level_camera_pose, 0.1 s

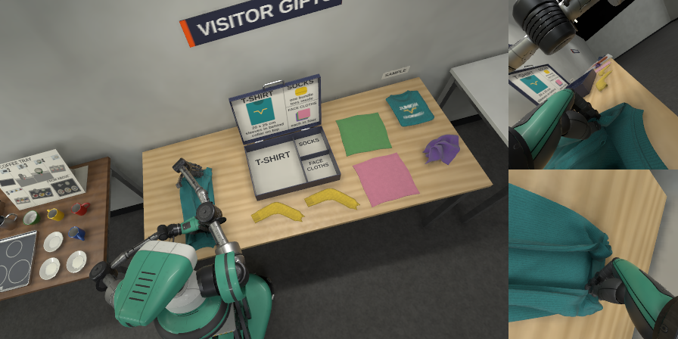R -542 1440 757, 61 78 12, -76 54 38, 0, tips 14 50 124, 23 52 126, 4 47 125, -12 47 121, -27 49 110. L -479 1432 430, 50 86 11, -80 51 -31, 0, tips 15 -38 125, 23 -52 126, 4 -50 126, -12 -47 121, -28 -49 109. Base. Camera 2270, -14 87 47, 99 16 0
R364860439561578512424554538000t500500500i500500500m500500500r500500500l500500500 L380858358550586511420551469000t500500500i500500500m500500500r500500500l500500500 B500500500

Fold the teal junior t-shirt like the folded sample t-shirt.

R363860439559580511423551539000t505529485i495479490m501492496 Lt505466483i496520491m501511494
